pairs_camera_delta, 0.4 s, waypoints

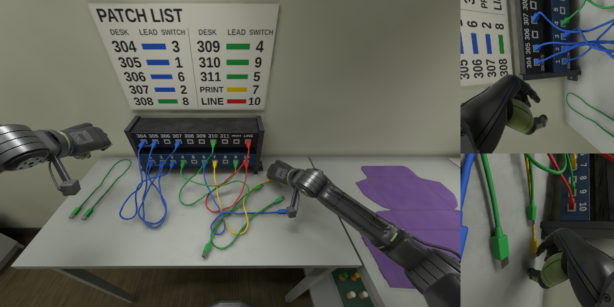R 198 99 699, 34 20 92, -85 -35 39, 15, tips 14 26 124, 15 67 125, 7 44 69, -10 40 61, -21 39 56. L -406 -6 518, -55 24 80, -62 52 -58, 16, tips 15 -25 124, 15 -68 125, 6 -44 74, -10 -40 66, -22 -39 59. Base. Head 0 42. Camera 1351, 0 -75 -66

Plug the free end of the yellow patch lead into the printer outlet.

R: position x=+4 y=+12 z=-12 rotation rx=+1.6 ry=+16.4 rz=+12.5 grip=+11 thumb thumb_x=+1 thumb_y=-6 thumb_z=+0 index index_x=+0 index_y=+10 index_z=+2 middle middle_x=+0 middle_y=+0 middle_z=+5 ring ring_x=+0 ring_y=+0 ring_z=+4 little little_x=+0 little_y=+0 little_z=+4 | L: position x=+0 y=+0 z=+0 grip=-1 thumb thumb_x=+0 thumb_y=+0 thumb_z=+0 index index_x=-1 index_y=+0 index_z=+0 middle middle_x=+0 middle_y=+0 middle_z=+0 ring ring_x=+0 ring_y=+0 ring_z=+0 little little_x=+0 little_y=+0 little_z=+0 | base forward=+0 left=+0 turn_left=+0.0
